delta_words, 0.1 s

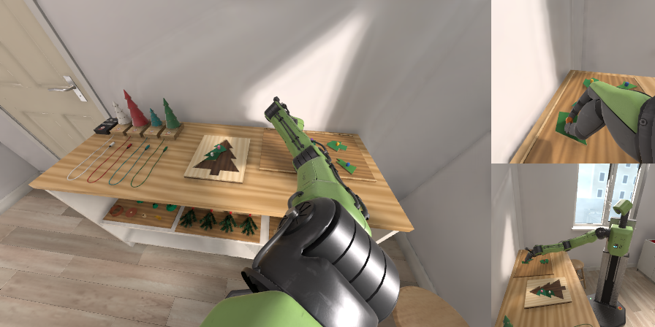R 245 490 722, 10 84 54, 99 -2 -16, 3, tips 16 33 124, 17 57 126, 6 45 63, -10 43 56. Base. Head -49 46. Camera 562, 0 72 70, 100 0 0

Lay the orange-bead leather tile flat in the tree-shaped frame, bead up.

R left 10 up 2 ccw 2 close 3t502515495i502484494m500500500r500500500 B500500500
